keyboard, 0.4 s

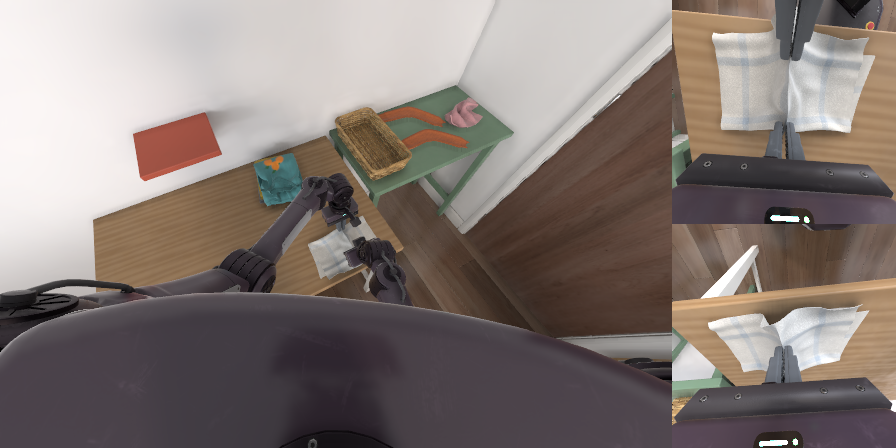R 65 750 292, -20 90 39, -89 0 -45, 2. L 17 751 385, 4 100 -8, -89 0 -45, 4. Base. Camera 813, 0 88 47, 100 0 0

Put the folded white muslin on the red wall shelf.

R> f2 w1 z35 L> z2
